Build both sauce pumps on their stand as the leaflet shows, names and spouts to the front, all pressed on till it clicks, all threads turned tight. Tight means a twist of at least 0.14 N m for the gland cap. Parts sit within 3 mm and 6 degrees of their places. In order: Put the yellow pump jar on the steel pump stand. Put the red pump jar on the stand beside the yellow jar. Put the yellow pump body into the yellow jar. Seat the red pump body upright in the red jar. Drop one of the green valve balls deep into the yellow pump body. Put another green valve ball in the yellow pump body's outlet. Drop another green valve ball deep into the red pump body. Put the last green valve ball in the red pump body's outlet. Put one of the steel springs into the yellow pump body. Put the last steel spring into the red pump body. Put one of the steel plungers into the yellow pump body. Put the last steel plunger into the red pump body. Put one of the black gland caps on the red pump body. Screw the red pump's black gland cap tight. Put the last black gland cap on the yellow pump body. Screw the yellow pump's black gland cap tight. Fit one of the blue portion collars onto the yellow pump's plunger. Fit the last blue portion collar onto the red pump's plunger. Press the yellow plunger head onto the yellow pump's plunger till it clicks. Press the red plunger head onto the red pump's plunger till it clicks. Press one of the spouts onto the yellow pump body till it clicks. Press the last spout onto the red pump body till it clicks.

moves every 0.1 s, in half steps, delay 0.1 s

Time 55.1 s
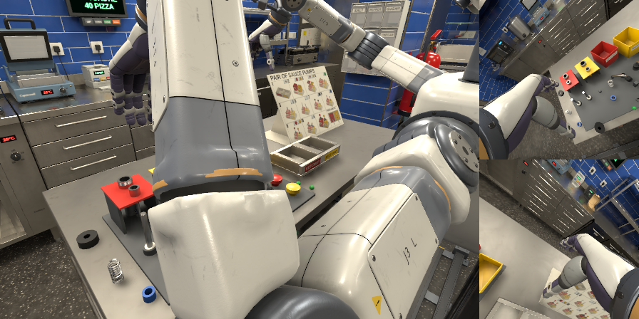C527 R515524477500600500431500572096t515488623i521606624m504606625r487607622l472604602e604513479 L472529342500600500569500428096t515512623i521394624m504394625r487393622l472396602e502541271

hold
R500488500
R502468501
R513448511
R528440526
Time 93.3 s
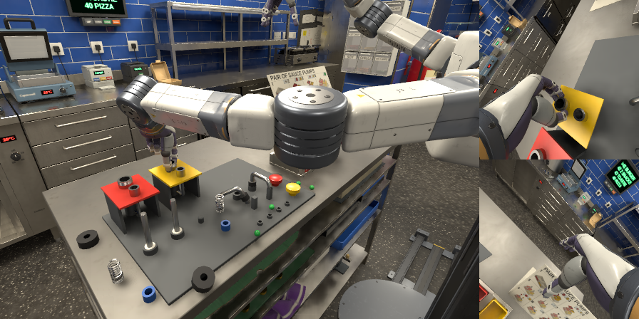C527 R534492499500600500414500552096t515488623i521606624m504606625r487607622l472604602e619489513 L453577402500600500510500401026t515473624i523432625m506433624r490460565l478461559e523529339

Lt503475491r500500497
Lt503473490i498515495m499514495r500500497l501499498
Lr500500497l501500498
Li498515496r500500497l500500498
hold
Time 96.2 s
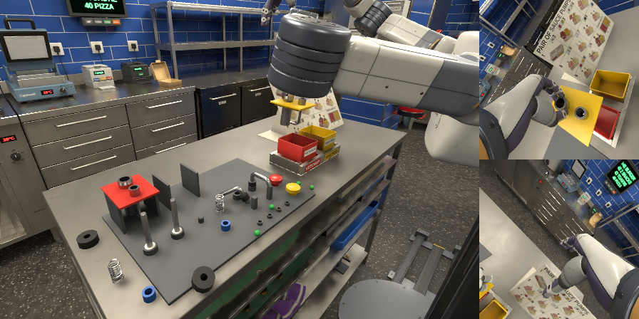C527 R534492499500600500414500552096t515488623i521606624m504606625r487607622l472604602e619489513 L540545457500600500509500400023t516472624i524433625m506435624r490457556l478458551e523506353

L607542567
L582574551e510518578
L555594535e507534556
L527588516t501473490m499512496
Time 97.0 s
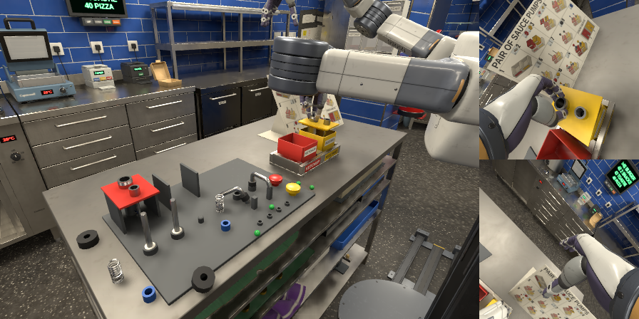C527 R533492499500600500414500552096t515488623i521606624m504606625r487607622l472604602e619490513 L565568472500600500509500400023t516472624i524433625m505435625r490457556l478458551e525513376

hold
hold
hold
hold
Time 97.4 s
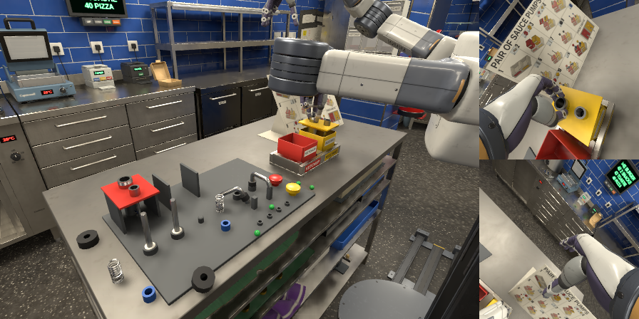C527 R534492499500600500414500552096t515488623i521606624m504606625r487607622l472604602e619490513 L566568472500600500509500400023t516472624i524433625m505435625r490457556l478458551e525513376

hold
L500500500500502500500
L499502498499504498500
L497504497501506496500
L497506497500506494500
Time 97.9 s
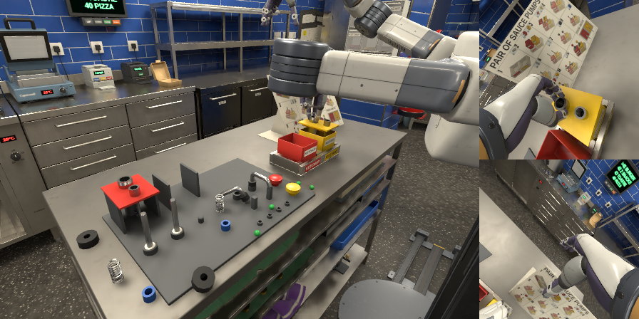C527 R534492499500600500414500552096t515488623i521606624m504606625r487607622l472604602e619490513 L566568472501600500507500400023t516472624i524433625m505435625r490457556l478458551e525513376

L497506497500506494500
L499508498
L500508500
L502510499500502500500
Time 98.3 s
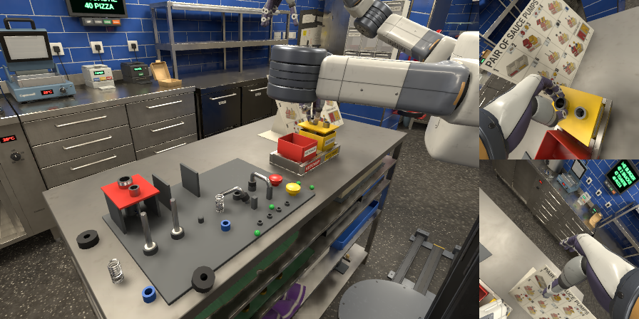C527 R534492499500600500414500552096t515488623i521606624m504606625r487607622l472604602e619490513 L565570472504600500504500400023t516472624i524433625m505435625r490457556l478458551e524516374

L502510499
L500508500
L500506500
L500504500
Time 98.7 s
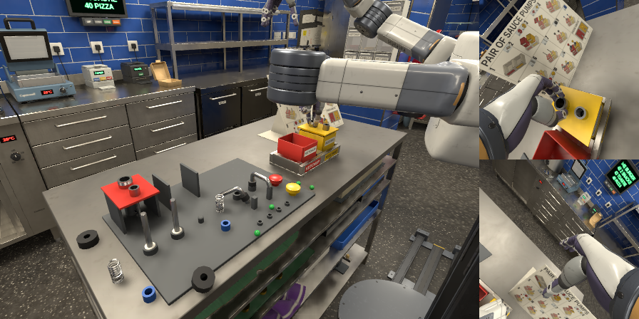C527 R534492499500600500414500552096t515488623i521606624m504606625r487607622l472604602e619490513 L565572472504600500503500400023t516472624i524433625m505435625r490457556l478458551e524517374

L500506500
L500508500
L500510500t500473490i498516495m501512495
L500508500
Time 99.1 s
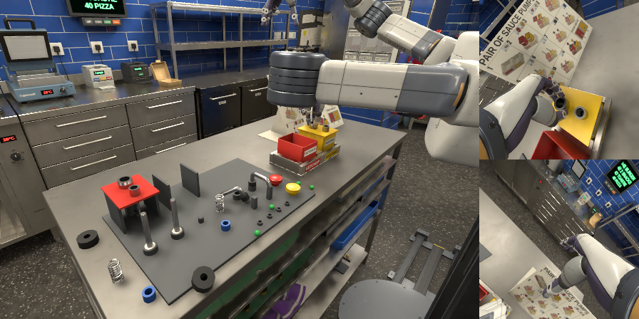C527 R534492499500600500414500552096t515488623i521606624m504606625r487607622l472604602e619490513 L565573472504600501503500400023t516472624i524433625m505435625r490457556l478458551e524518374

L500498500
hold
hold
hold
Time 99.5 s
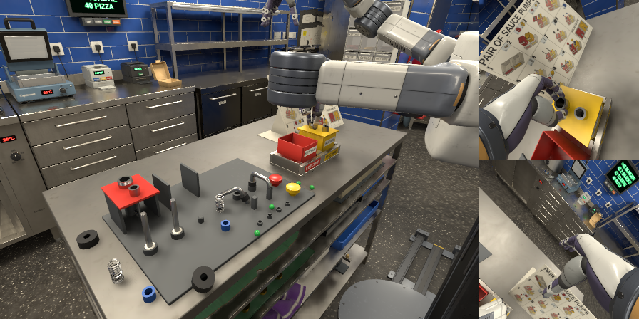C527 R534492499500600500414500552096t515488623i521606624m504606625r487607622l472604602e619490513 L565573472504600500503500400023t515472624i524433625m507435625r490457556l478458551e524518374

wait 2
L500500500
L499504498
L499508498
L499514498
L500518500
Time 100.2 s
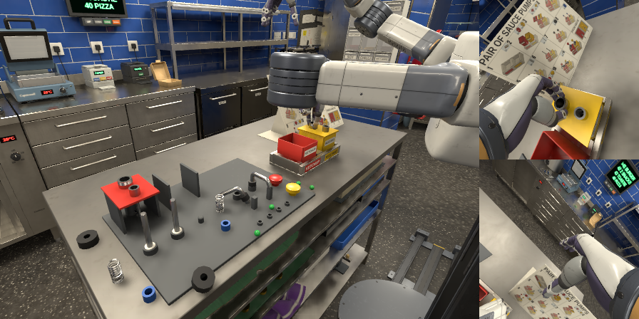C527 R534492499500600500414500552096t515488623i521606624m504606625r487607622l472604602e619489513 L565573472504600501503501400023t515472624i524433625m507435624r490457556l478458551e524518374

L499522498
L499526498
L499530498
L499534498t503472489i498513495
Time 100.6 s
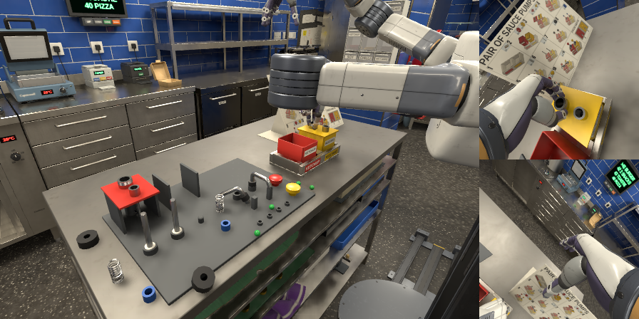C527 R534492498500600500414500552096t515488623i521606624m504606625r487607622l472604602e619489513 L565574472504600502503502400023t515472624i524434625m507435624r490457556l478458551e524519374

L499540498
L497500503500500500500
L498500501498500499500
hold
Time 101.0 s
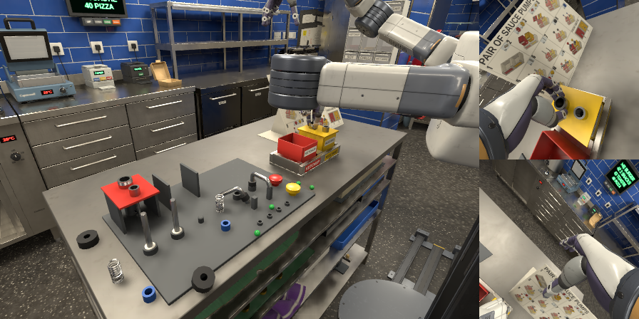C527 R534492499500600500414500552096t515488623i521606624m504606625r487607622l472604602e619490513 L565574472504600501503501400023t516472623i525433624m507434624r490457556l478458551e524519374

L500502500500500500500
hold
hold
L499500502
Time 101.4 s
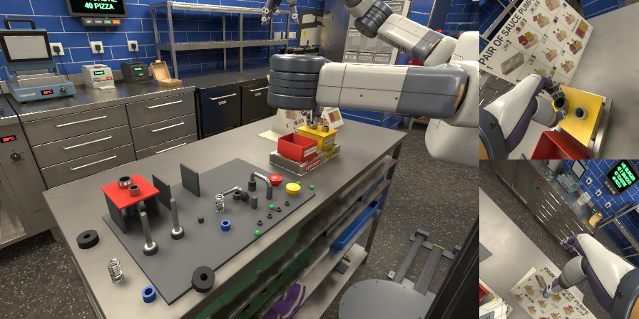C527 R534492499500600500414500552096t515488623i521606624m504606625r487607622l472604602e619490513 L565574472504600501503501400023t516472623i525433624m507434624r490457556l478458551e524519374

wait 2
L500500500
hold
Lt501484496i498508499m499507498
Lt500499500i500501500m500501500
Lt500502500i500498500m500498500
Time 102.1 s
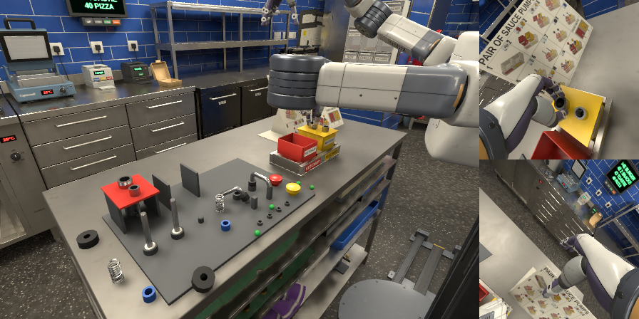C527 R534492499500600500414500552096t515488623i521606624m504606625r487607622l472604602e619489513 L565574472504600501503501400025t516473624i524432625m506434625r490457556l478458551e524519374

Lt500503500i500496500m501496500
L500502500t500509500i500491500m500490500r500501502l500501501
Lt499512500i500490500m500490500r500502504l500501504
Lt499508500i499495500l500501503
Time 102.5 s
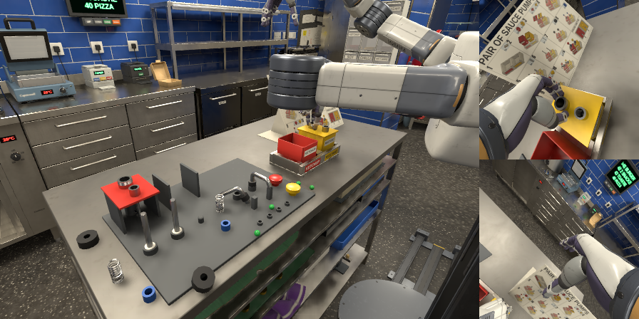C527 R534492499500600500414500552096t515488623i521606624m504606625r487607622l472604602e619490513 L565574472504600501503501400038t516479624i525426625m507427625r490458557l478459551e524519374

Lm500497500r500501506l501501505
Lt500500501m500499501
Lr500500504l500500503
Li500499500l500500502
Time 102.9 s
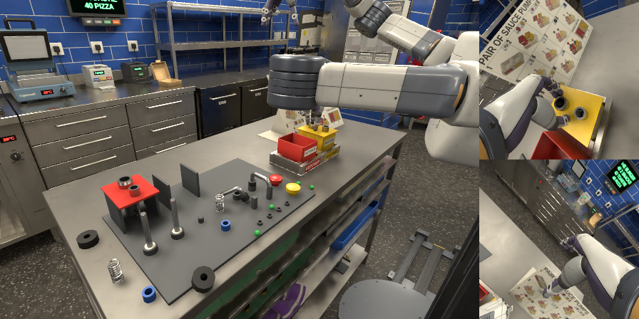C527 R534492499500600500414500552096t515488623i521606624m504606625r487607622l472604602e619490513 L565574472504600501503501400047t515485624i524423625m507422625r490459563l478460557e524519374

Lr500500502
hold
Ll501500501
Lm499500500r500501501
L500498500
L499480498l500501501
L498458494
L484444486500494500500
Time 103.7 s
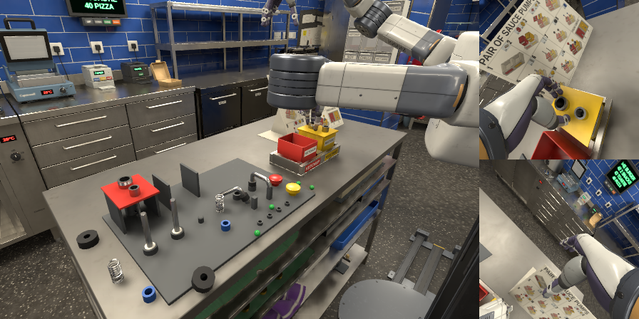C527 R534492499500600500414500552096t515488623i521606624m504606625r487607622l472604602e619490513 L565573472504600501503501400047t515484625i524422625m506422625r490460566l479460559e524519374

L464446474498488501500m501500500
L434464455498480501500
L411488439498474501500e488490416
L394502427500468500500e491500403
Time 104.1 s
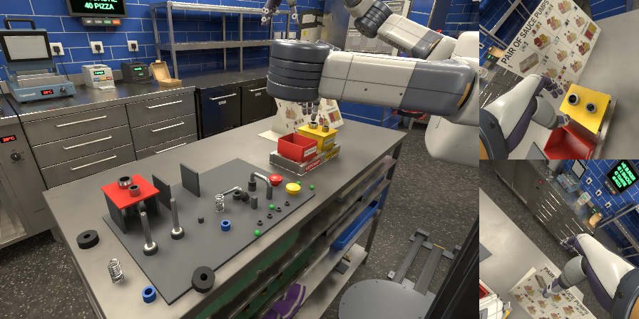C527 R534492499500600500414500552096t515488623i521606624m504606625r487607622l472604602e619490513 L558563467503600501510500401047t515484625i524422625m506422625r490460566l479461560e523513367

L386506423500466500500e496502400
L384508421498466501500e501504404
L384506421498466501500e506504407
L384504421499466502500e510506414
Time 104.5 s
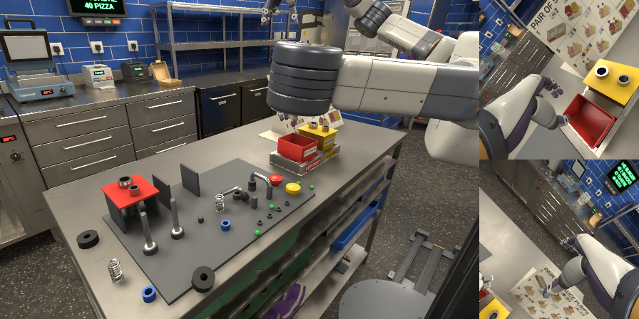C527 R534492499500600500414500552096t515488623i521606624m504606625r487607622l472604602e619490513 L536564452503600501533500405047t515484625i524422625m507422625r490460566l479461560e522514347

L384506421499464502500e513506424
L384508421498464501500e514508430
L386506423498466501500e515508440
L386506421498466501500e515506448
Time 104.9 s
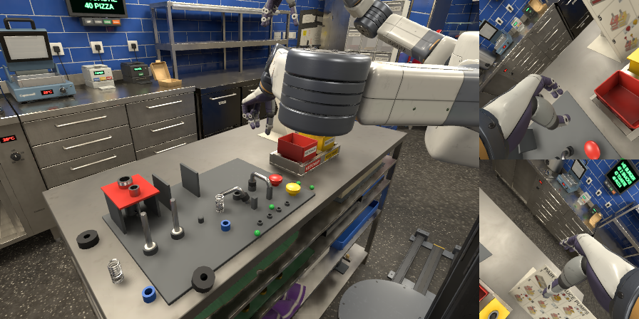C527 R534492499500600500414500552096t515488623i521606624m504606625r487607622l472604602e619489513 L510565434503600501557499418047t515484625i524422625m507422625r490460566l479461560e525516329

L384506421498464501500e515504455
L384506423499464502500e513504463
L384506423499466502500e510504475
L386506423499466502500e507502481
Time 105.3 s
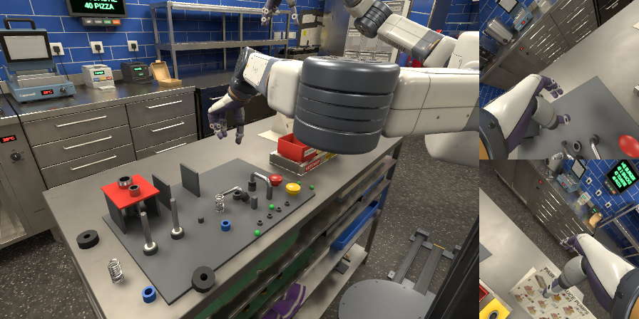C527 R534492499500600500414500552096t515488623i521606624m504606625r487607622l472604602e619490513 L486566418502600501575499434047t515484625i524422625m507422625r490460566l479461560e528517321

L384506421500466500500
L383506419499464502500
L384506421499464502500
L384506423499464502500
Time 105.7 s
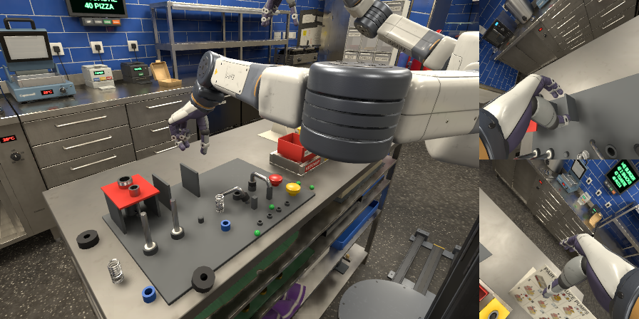C527 R534492499500600500414500552096t515488623i521606624m504606625r487607622l472604602e619490513 L466567404502600501587499452047t515484625i524422625m507422625r490460566l479461560e528517320

L384506423499466502500e490502525
L394506427498468501500e488496534
L404504435498470501500
L425502452501478502500
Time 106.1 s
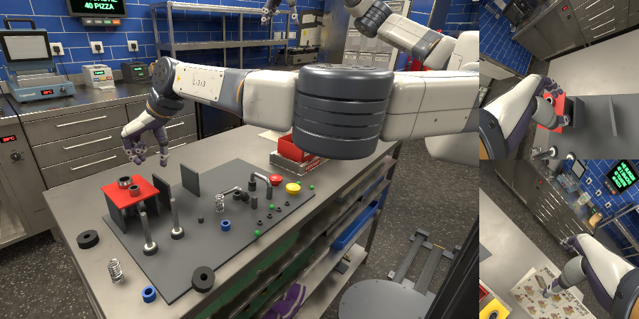C527 R534492499500600500414500552096t515488623i521606624m504606625r487607622l472604602e619489513 L443569388501600500597499474047t515484625i524422625m507422625r490460566l479461560e526518325

L446502469501484502500
L473502484
L490500494499496502500
hold
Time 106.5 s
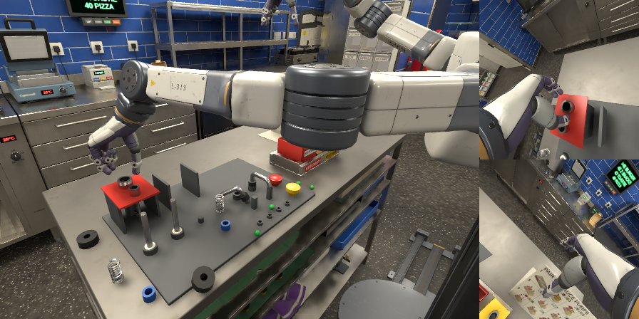C527 R534492499500600500414500552096t515488623i521606624m504606625r487607622l472604602e619490513 L431569380501600501599499486047t515484625i524422625m507422625r490460566l479461560e524519331

hold
hold
hold
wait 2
L501516502
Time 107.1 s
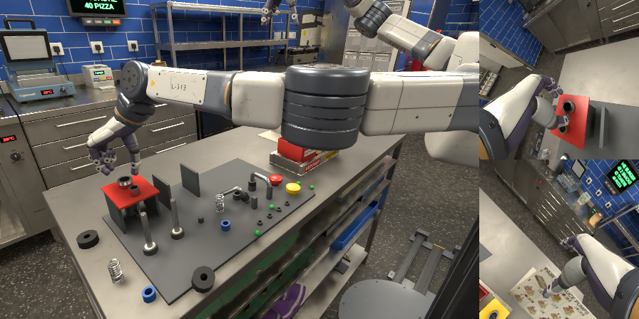C527 R534492499500600500414500552096t515488623i521606624m504606625r487607622l472604602e619490513 L431569380500600500599500486047t515484625i524422625m507422625r490460566l479461560e524519331

L501532504
L501542504
L501538502
L500524500
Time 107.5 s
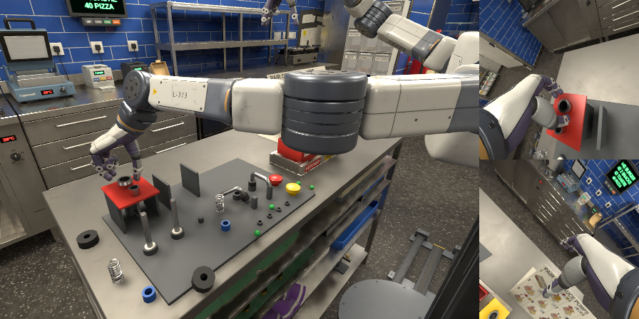C527 R534492499500600500414500552096t515488623i521606624m504606625r487607622l472604602e619490513 L431574381500600500599500486047t515484625i524422625m507422625r490460566l479461560e524521331

hold
hold
Lt500494500i500506501m500506500
Lt500488500i500512501m500512500
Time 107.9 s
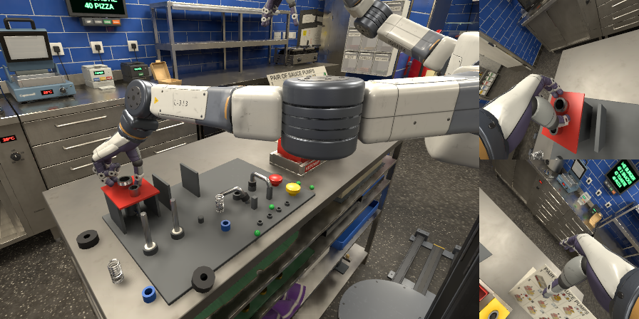C527 R534492499500600500414500552096t515488623i521606624m504606625r487607622l472604602e619490513 L431577381500600500599500486047t515484625i524422625m507422625r490460566l479461560e524522331

Lt500488500i500512500m500512500
Lt500488500i500512500m500512500
Lt500501500m500502500
Lt500493498i499503499m499504498
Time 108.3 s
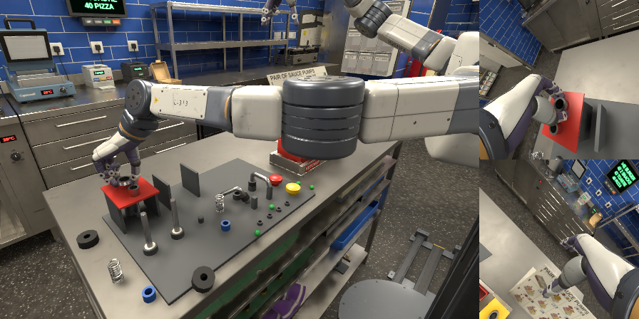C527 R534492499500600500414500552096t515488623i521606624m504606625r487607622l472604602e619490513 L431577381500600500599500486026t515475626i524435626m507434627r490460566l479461560e524522331

Lt502480494i498507497m499508496r500499498l500499498
Lt503468488i498511495m499513494r500500497l501500497
Lt504467488i498514495m500514494r500500497l501499497
Lt503468488i498516495m500515494r500500497l501499497
Lr500500497
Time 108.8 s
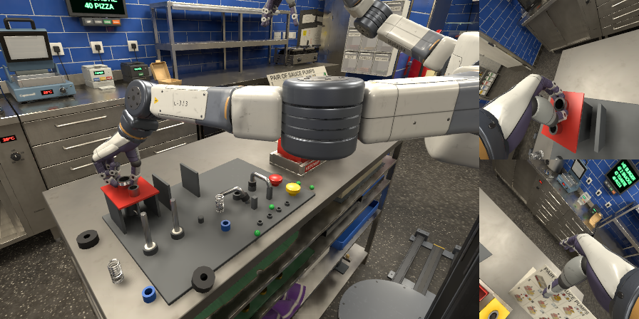C527 R534492499500600500414500552096t515488623i521606624m504606625r487607622l472604602e619490513 L431577381500600500599500486023t516473624i524435625m506434625r490460563l479461557e524522331

Lr500500497l500500498
Lr500500497l500500498
hold
L500486500r500499497l500499498
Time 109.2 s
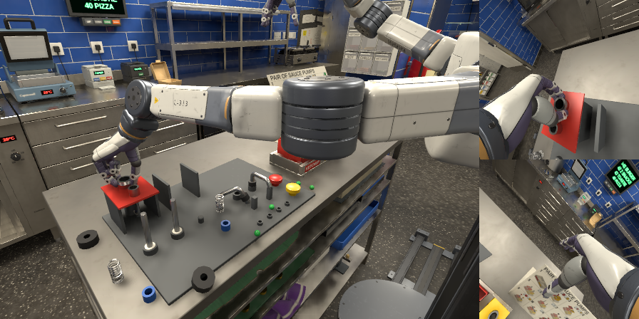C527 R534492499500600500414500552096t515488623i521606624m504606625r487607622l472604602e619490513 L431577381500600500599500486023t516473624i524436626m507434625r490460560l479460554e524522331

L500460500
L505424505
L517390510m499516493r499499499l500499498e506454490
L539378523e507446486
